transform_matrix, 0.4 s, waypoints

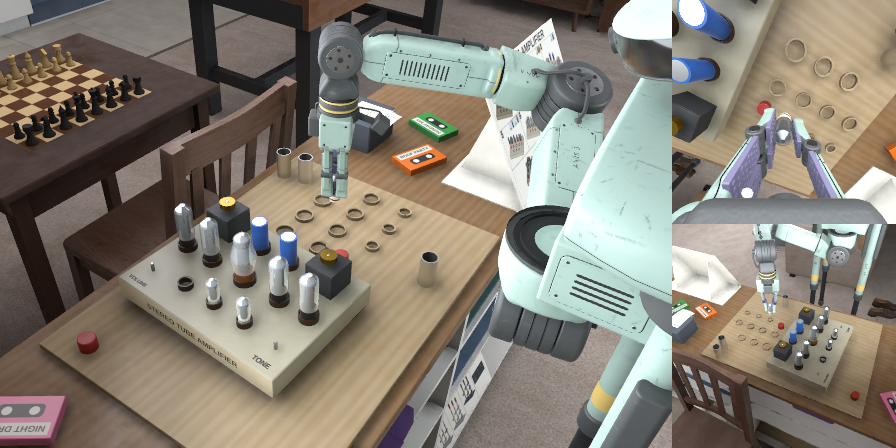R 637 -173 160, 0 -1 -100, 44 -90 1, 19. Base. Camera 170 595 785, 40 -67 -62, -84 -54 4
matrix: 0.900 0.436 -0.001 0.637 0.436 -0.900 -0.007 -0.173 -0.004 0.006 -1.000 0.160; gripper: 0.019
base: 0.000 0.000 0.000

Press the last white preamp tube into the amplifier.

matrix: 0.900 0.437 0.002 0.691 0.437 -0.900 -0.001 -0.035 0.001 0.001 -1.000 0.198; gripper: 0.009
